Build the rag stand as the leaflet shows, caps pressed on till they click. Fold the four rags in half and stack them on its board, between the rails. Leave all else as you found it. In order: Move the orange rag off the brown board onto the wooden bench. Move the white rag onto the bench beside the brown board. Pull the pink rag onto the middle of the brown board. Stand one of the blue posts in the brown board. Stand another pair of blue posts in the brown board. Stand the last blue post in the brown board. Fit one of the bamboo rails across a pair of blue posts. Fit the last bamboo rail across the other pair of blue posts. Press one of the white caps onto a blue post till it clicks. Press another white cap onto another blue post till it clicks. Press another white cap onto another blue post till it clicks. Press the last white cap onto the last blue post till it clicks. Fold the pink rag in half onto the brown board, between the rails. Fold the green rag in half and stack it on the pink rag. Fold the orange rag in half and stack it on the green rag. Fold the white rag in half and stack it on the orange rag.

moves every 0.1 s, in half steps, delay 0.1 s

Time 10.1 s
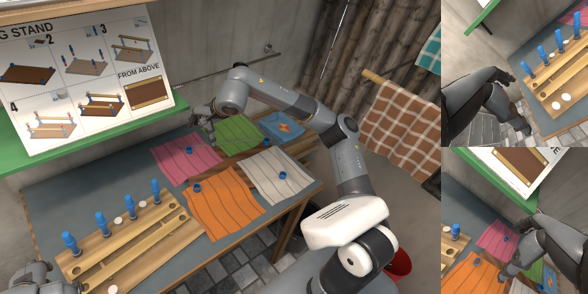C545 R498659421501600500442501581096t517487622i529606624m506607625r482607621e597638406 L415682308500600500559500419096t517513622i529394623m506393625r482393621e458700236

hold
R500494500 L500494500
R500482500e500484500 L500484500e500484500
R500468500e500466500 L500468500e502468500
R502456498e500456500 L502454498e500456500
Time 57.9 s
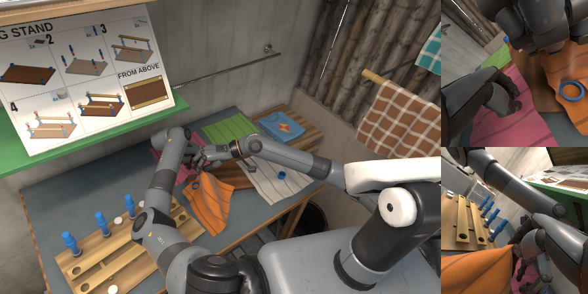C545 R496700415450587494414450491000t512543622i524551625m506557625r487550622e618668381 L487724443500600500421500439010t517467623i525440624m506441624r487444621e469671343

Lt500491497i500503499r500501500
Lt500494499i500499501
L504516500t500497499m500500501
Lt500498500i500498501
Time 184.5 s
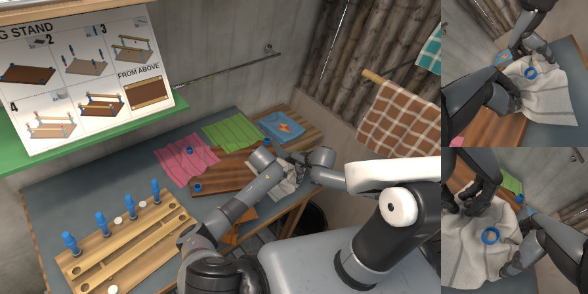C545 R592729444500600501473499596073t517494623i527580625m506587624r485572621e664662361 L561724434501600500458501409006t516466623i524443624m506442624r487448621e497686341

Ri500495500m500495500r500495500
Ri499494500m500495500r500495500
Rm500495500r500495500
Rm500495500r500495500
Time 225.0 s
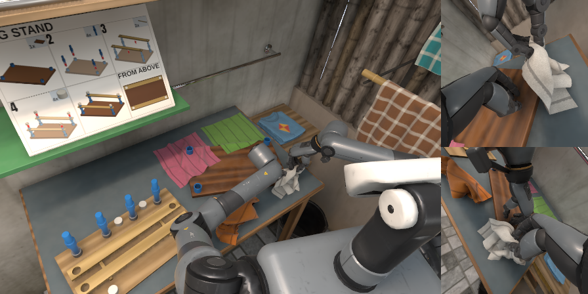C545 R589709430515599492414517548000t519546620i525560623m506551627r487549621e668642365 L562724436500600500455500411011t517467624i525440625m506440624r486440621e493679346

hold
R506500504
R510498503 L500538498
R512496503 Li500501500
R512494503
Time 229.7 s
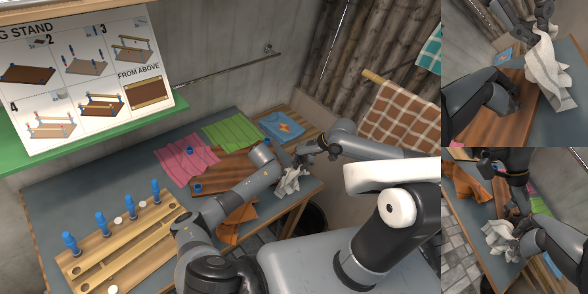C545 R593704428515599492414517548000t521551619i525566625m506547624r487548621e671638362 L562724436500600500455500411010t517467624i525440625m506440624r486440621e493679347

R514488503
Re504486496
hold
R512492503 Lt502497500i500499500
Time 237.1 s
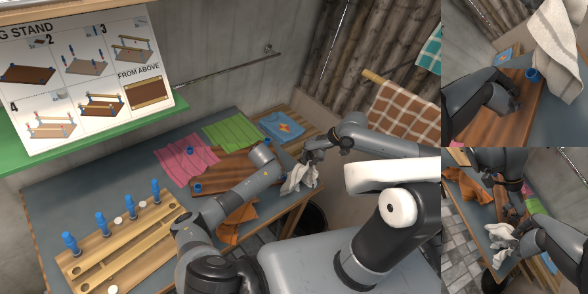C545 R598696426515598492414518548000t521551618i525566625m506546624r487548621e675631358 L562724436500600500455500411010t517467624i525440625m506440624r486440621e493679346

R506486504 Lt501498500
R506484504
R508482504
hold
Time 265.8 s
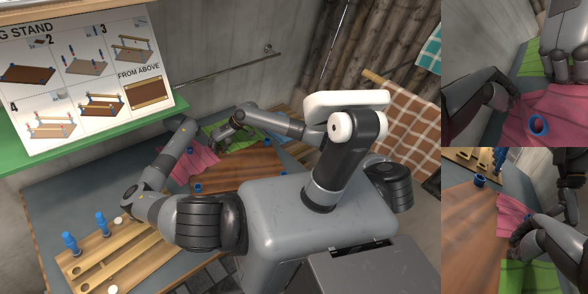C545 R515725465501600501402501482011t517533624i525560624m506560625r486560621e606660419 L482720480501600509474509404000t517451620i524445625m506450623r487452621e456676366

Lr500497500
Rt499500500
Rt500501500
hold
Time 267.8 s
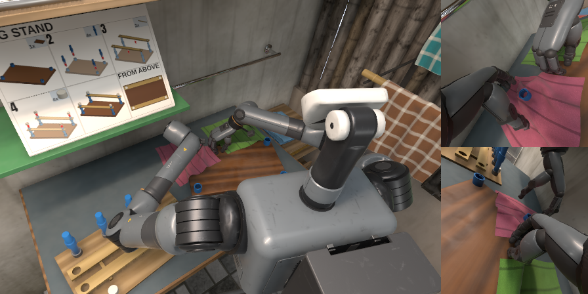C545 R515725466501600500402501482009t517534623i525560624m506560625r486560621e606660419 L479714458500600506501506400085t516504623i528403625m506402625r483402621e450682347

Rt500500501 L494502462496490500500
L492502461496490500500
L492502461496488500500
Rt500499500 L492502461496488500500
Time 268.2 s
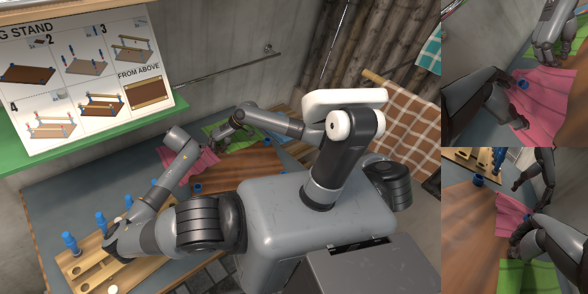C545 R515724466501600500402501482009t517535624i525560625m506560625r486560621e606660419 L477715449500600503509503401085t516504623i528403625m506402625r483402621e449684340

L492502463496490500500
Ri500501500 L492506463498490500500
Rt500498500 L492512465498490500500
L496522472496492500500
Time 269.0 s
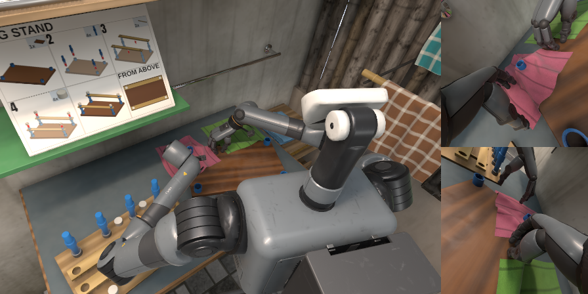C545 R515725466501600500402501482009t517534623i525560625m506560625r486560621e606660419 L475721436500600500522500402085t516504623i528403625m506402625r483402621e450686328

R502504500 L500518500
L500512502
Rt499498500
hold
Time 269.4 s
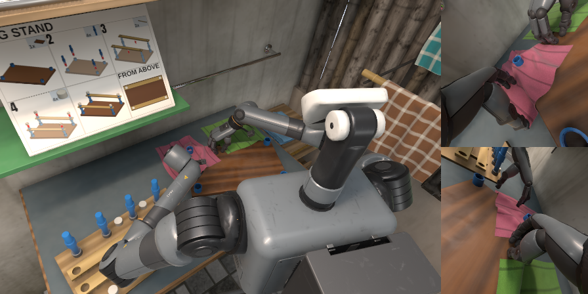C545 R515725466501600500402501482010t517534623i525560624m506560625r486560621e606660419 L475725436500600500522500402085t516504623i528403625m506402625r483402621e451687327

hold
L498504504e496496502
Ri500502501 L496508508502500498500e496496504
Rt500499501 L495510512
L495510510
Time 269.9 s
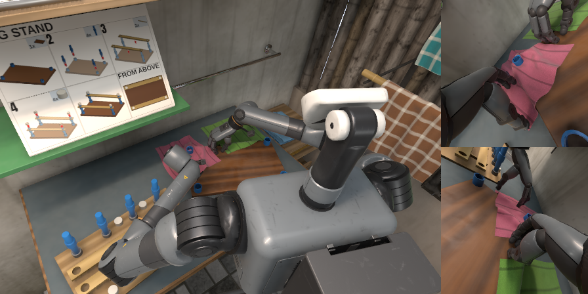C545 R515725466501600500402501482011t516533623i525560624m506560625r486560621e606660419 L474726437500600500522500402085t516504623i528403625m506402625r483402621e450687328

L498506506
hold
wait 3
L500502502
Rt501499500
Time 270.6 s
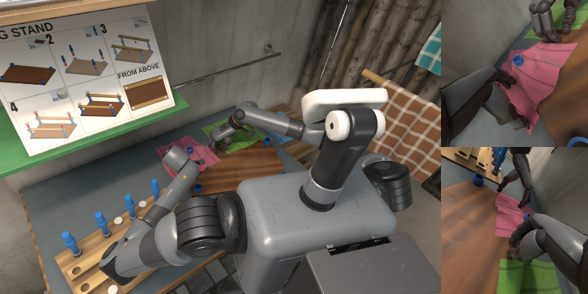C545 R515724466501600500402501482011t516533624i525560625m506560625r486560621e606660419 L474728439500600501522501402085t516504623i528403625m506402625r483402621e450687329

L498502500
hold
hold
Rt500500501i500502500
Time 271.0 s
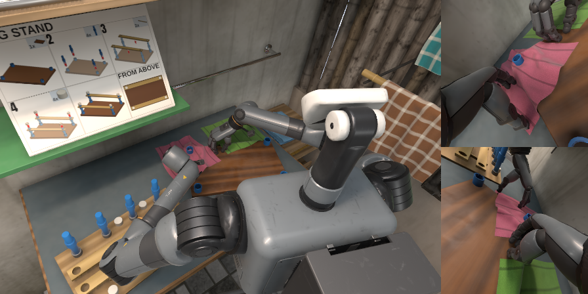C545 R515724466501600500402501482011t517533624i525560625m506560625r486560621e606660419 L473728439501600501522501402085t516504623i528403625m506402625r483402621e450687328

L500502500
L500504502
Ri500499500 L500508502
L500508502
Rt500500499 L500508500
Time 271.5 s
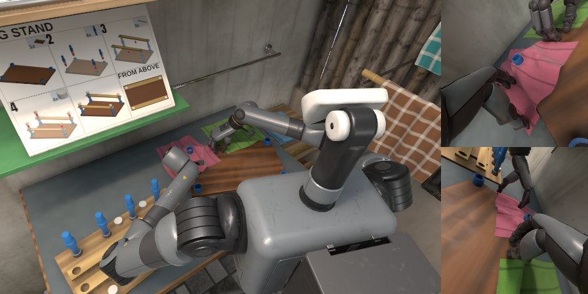C545 R515724466501600501402501482011t517533624i525561625m506560625r486560621e606660419 L473729439500600501522501402086t516505623i528403625m506403624r483402621e451687329

hold
L500510500
Rt501500500 Lt501499501
L500508498
Lt501498501
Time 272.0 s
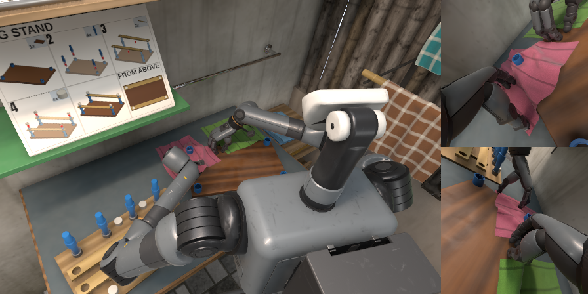C545 R515724466501600501402501482011t517533623i525560625m506560625r486560621e606660419 L473729439500600501522501402086t516505624i528403625m506403624r483402621e451687329

hold
Lt501499500
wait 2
L500508500t500496500i500504500m500505500r500505500
Rt501501500 L500508504
L500508506t500495500i500504500m500505500r500505500
L500508506t500494500i500504499m500506500r500505500
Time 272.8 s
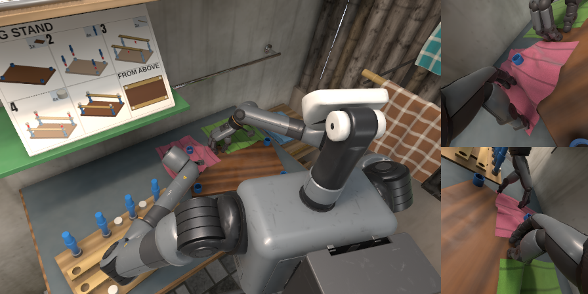C545 R515724466501600501402501482011t517533624i525560625m506560625r486560621e606660419 L473729439500600501522501402082t516504623i528406625m506404624r483406621e451687329

L500508506i500504500m500506501r500505500
L498508508t501493501i500505500m500506501r500505500
Ri500499500 L498508508t501493500i499506500m500505500r500505500
L500510506498500500500t500493500m500505500r500505500
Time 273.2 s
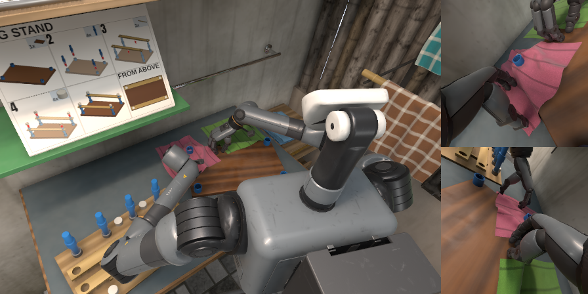C545 R515724466501600501402501482011t517533624i525560625m506560625r486560621e606660419 L473729441500600501522501402074t516501623i527411625m506409624r484412621e451687330

L500510506i500505500m500505500r500505500
L498508506t500492500i499506500m500505500r500505500
L498508508t501492500m500505500r500505500
L498510508t501492500i500505500m500505500r500505500
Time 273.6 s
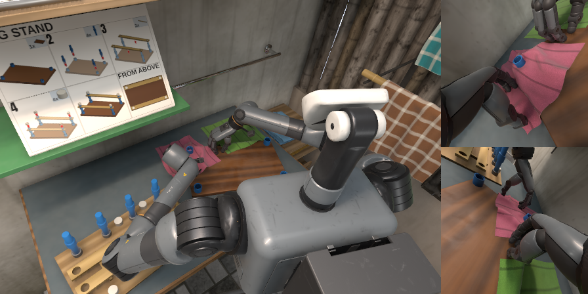C545 R515724466501600501402501482010t517533624i525560625m506560625r486560621e606660419 L473729442500600501522501402064t516496623i527418625m506415624r484419621e451687332

L498510506t501492501i500505500m500504501r500505500
L498508506t501492501i500505500m500505501r500505500
L498510508t500497500i500505500r500505500
L498510508t500498500i500505500m500505500r500505500
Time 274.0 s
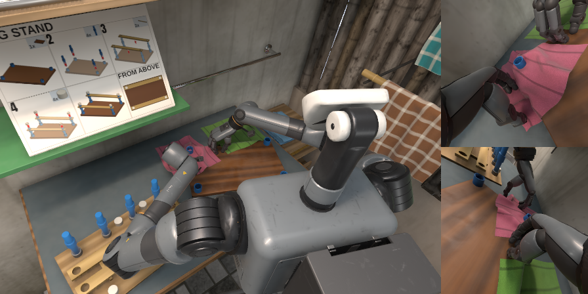C545 R515724466501600501402501482010t517534624i525560625m506560625r486560621e606661419 L473729444500600501522501402055t517493623i526424625m506420625r485425621e451687333

Rt500501500 L498510506i500504500m500505500r500505500
Ri500500499 L498508506i500504500m500505500r500505500
L498508506i500504500m500505500r500505500
L498510508i500504500m500505500r500505500
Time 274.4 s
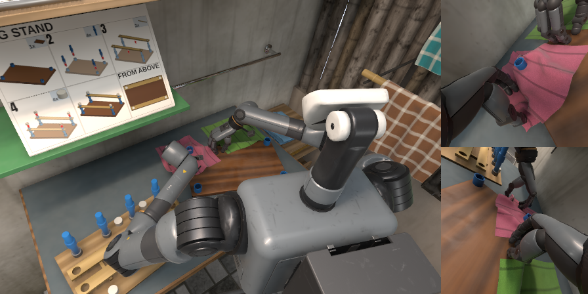C545 R515724466501600501402501482010t517534624i525560625m506560625r486560621e606661419 L472729445500600501522501402051t516494623i526428624m506425624r485431621e452687334

Ri500500501 L498510508i500504500m500505500r500505500
Ri500500501 L498508506i500503500m500504500r500505500
Rt500499500 L498508506i500503500m500504500r500505500
L498510508i500503500m500504500r500505500
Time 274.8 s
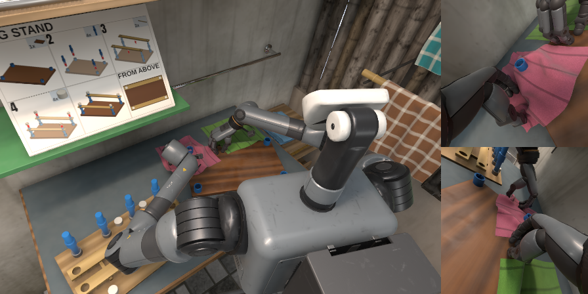C545 R515724466501600501402501482009t517534624i525560625m506560625r486560621e606660419 L472729446500600501522501402046t516495623i525434624m506431624r486437621e452687336

Ri500501500 L498508508i500503500m500504500r500505500
L496508508i500502501m500504501r500505500
Li500502501m500504501r500506500
L498510502i500502501m500504501r501506500
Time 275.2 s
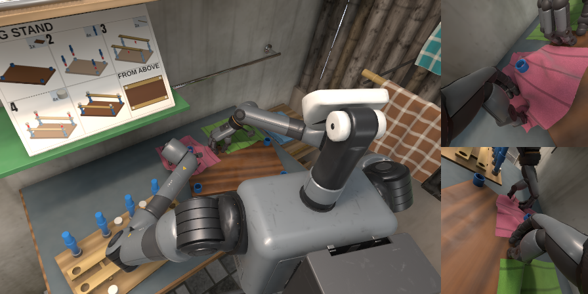C545 R515725466501600501402501482010t517534623i525559625m506560625r486560621e606660419 L472729448500600501522500402041t516495623i525439624m506436624r487443621e452687337

Rt500499500 Li500503500m500505500r501506500
Ri500501500 L498510500i500504500m500505500r500505500
Li500504500m500500499
Li500504500m500499500
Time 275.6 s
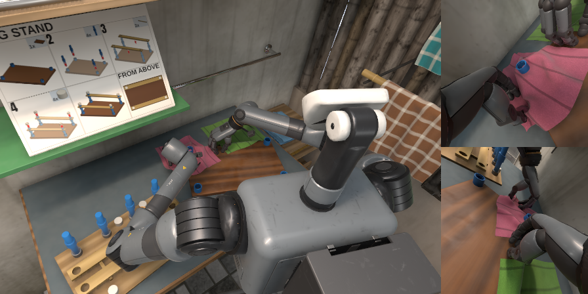C545 R515725466501600500402501482010t517534623i525560624m506560625r486560621e606660419 L472729449500600501522501402035t516493623i524443624m506440625r487451621e452687337

Li500505500
Lt501487500i500503499m500501500r500496500
Ri500501501 Lt501475497i499510496m500506498r500497500
Lt502465493i499517492m500510496r500499500
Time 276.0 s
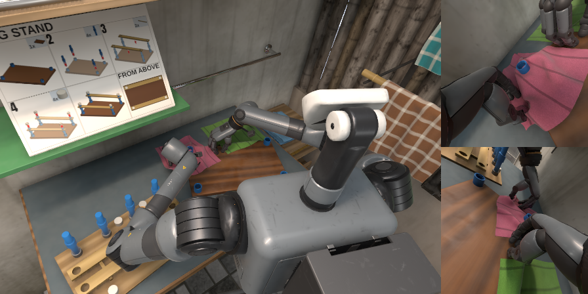C545 R515725466501600500402501482010t517534623i525560624m506560625r486560621e606660419 L472729449500600501522501402031t517490623i524445625m506439625r487451621e452687337

Lt503465491i499517492m500510496
Lt503474493i499511496m500508498r500503500
Ri500502500 Lt503478493i499511496m500506499
Lt503477492i499513495m500505500
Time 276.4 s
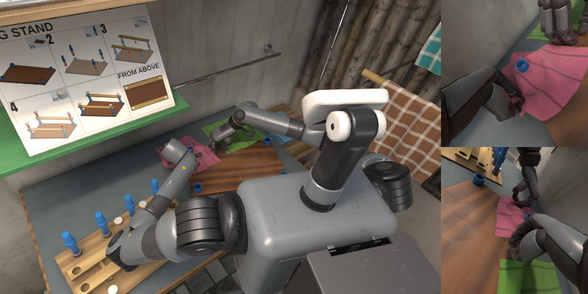C545 R515724466501600501402501482010t517533623i525559625m506560625r486560621e606661419 L472729448501600500522500403001t516470622i523455621m506451621r487450621e452687337

Ri500503500 Lt504476491m500505499
Lt504475491i499514493m500505499
Ri500502501 Lt504474491m500505499
Lt504473491m500506499
Lt505473490m500506498
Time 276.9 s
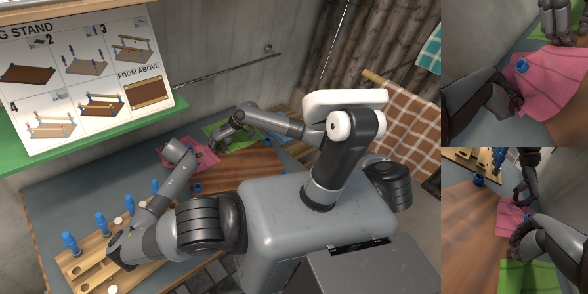C545 R515725466501600501402501482010t517534623i525561625m506560625r486560621e606661419 L472729448500600500522500402000t515469622i523455623m506455622r487452621e452687337

Lt505473490
Lm500506497
R500510502
R500514502
R500520502
R502524502t500501500
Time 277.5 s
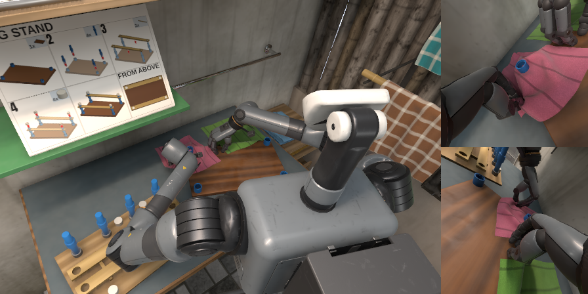C545 R515725466500600501402500482011t517533623i525560625m506560625r486560621e606661419 L472729448500600501522501402000t515468622i523455623m506455623r487452621e452687337

R502526502
R502528502
hold
R502530502
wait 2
Rt500502501i500503501
hold
Rt500502500
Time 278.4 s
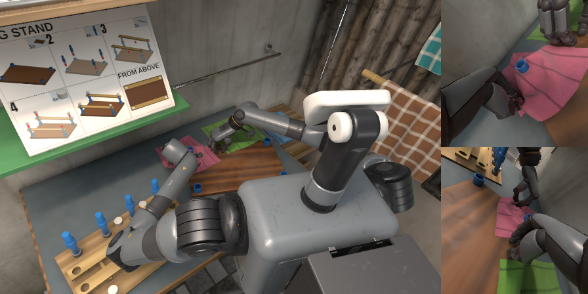C545 R515724466501600501402501482010t517533624i525560625m506560625r486560621e605661419 L472729448500600501522501402000t515468622i523455623m506455623r487452621e452687337

R502530502498500500500
L498504506
L498502504500500500500
Ri500503501 L500498504502498500500t505473490
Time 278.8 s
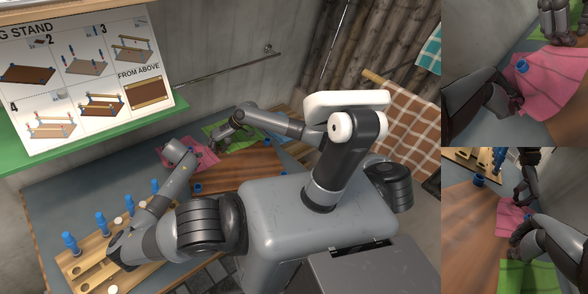C545 R515725466501600501402501482010t517533624i525560625m506560625r486560621e605661419 L472729448500600501522501402000t515468622i523455623m506455623r487452621e452687337

L504488506504496500500
L505480508506496502500
L507476508508496502500t505473489
L507474510508496502500
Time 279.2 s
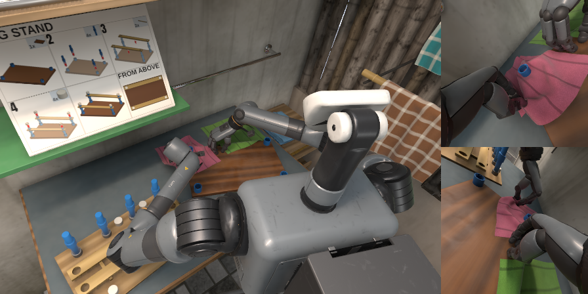C545 R515725466501600501402501482010t517533624i525560625m506560625r486560621e605661419 L473724449498600506525506403000t515468623i523454623m506454623r487452621e453688337

L507476514506494502500
L507478518506492502500
Ri500504501 L511480521506492502500
L513484523506492502500
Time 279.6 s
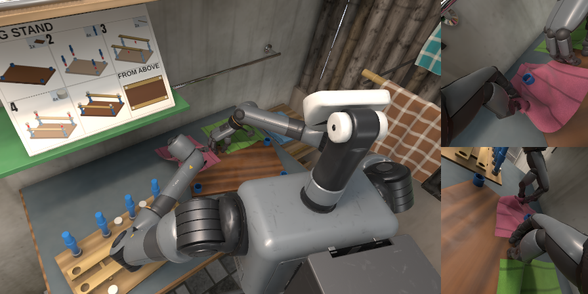C545 R515725466501600501402501482010t517533624i525560625m506560625r486560621e605661419 L475719451496599510529511405000t515468623i523454623m506454623r487452621e454688338

L512486527504492500500
L510488527504490500500
Rt500502499 L510486529506490502500
L510488529506490502500
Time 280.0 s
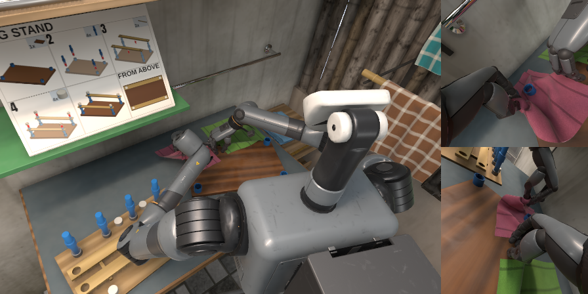C545 R515725466501600501402501482010t517533624i525560625m506560625r486560621e605661419 L478715455495599514536515408000t515468623i523454623m506454623r487452621e457689343

L510488529504490502500
Ri500504501 L510492529502490500500
L510494533500492500500
Ri500505501 L508498535498492500500
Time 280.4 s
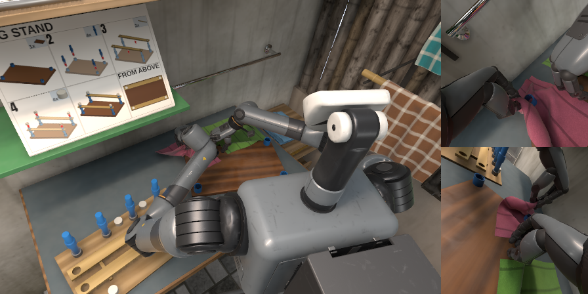C545 R515725466501600500402501482011t517533623i525560624m506560625r486560621e605661419 L480711461492598517542518411000t515468623i523454623m506454623r487452621e461690349

Rt500503500 L506500536496490498500
L504504536494492496500
L502506536492492496500
Rm500499500 L504506536492492496500
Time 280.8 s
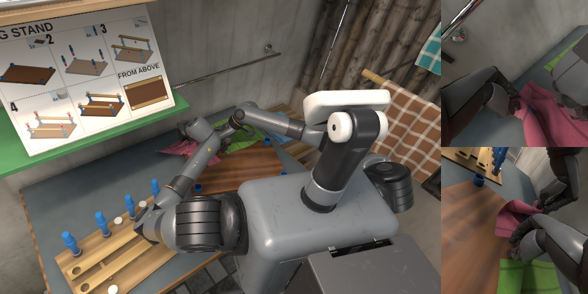C545 R515725466501600501402501482010t517534623i525561624m506561625r486560621e605661419 L482711468493599513548515413000t515468623i523454623m506454623r487452621e465689357

L502506536494492498500
L502508532494494498500
Rt499502500i500503501 L500506524496496498500
L499504520496496498500e503488518
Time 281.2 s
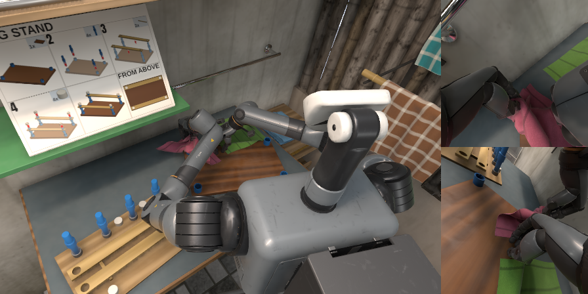C545 R515725466501600501402501482010t517534623i525561624m506560625r486560621e605661419 L483712474495600508553510415000t515468623i523454623m506454623r487452621e469686365

hold
L498506508
hold
hold
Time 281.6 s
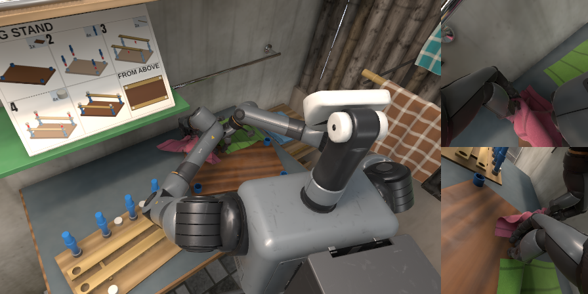C545 R515725466501600501402501482010t517534624i525561624m506560625r486560621e605661419 L483712475495600507554508416000t515468623i523454623m506454623r487452621e470685367

hold
hold
Ri500502501
L497508510
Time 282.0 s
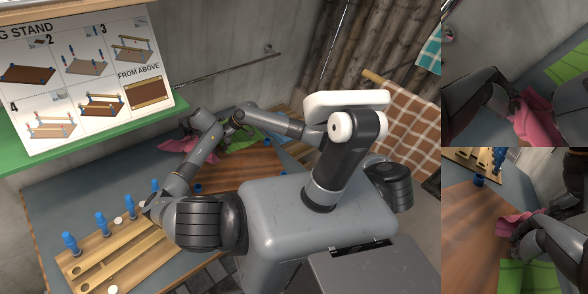C545 R515725466501600501402501482010t517534624i525561624m506560625r486560621e605661419 L483712475495600507554508416000t515468623i523454623m506454623r487452621e470685367

hold
L498506508
Rt499502500
hold
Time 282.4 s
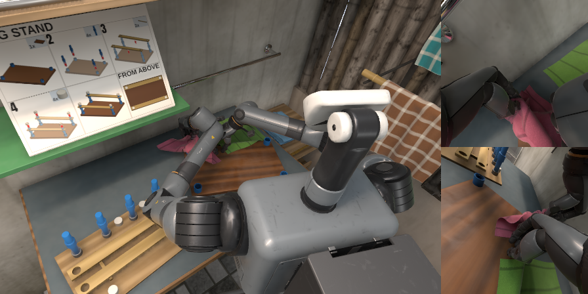C545 R515725466501600501402501482010t517534624i525560625m506560625r486560621e605661419 L483712476495600507554508416000t515468623i523454623m506454623r487452621e470685368

hold
L498506506
hold
hold
Rt499501499
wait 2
L499502510
L501500516
L503498518
